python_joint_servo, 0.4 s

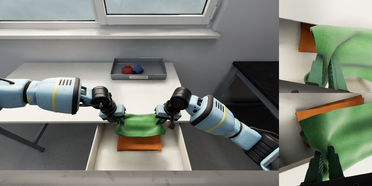R joints 61 32 -57 107 61 -88 60, 433 -103 842, 0 28 -96, 1 96 28, 11. L joints 106 34 -114 106 -95 51 -109, 436 99 841, 0 -27 -96, 0 -96 27, 11. Torso joints 463. Base. Head 0 48. Camera 156 0 1379, 67 0 -74, 0 -100 0
right.servo_j([1.073, 0.561, -0.994, 1.861, 1.065, -1.541, 1.041])
right.gripper.move(0.011)
left.servo_j([1.849, 0.591, -1.991, 1.843, -1.660, 0.890, -1.894])
left.gripper.move(0.011)
torso.move(0.463)
base.move(0.000, 0.000, 0.000)
head.move(0.001, 0.837)

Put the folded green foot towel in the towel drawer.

right.servo_j([0.945, 0.621, -1.033, 2.018, 0.969, -1.498, 1.127])
right.gripper.move(0.006)
left.servo_j([1.786, 0.627, -2.045, 2.003, -1.879, 0.859, -1.689])
left.gripper.move(0.006)
head.move(0.000, 0.836)
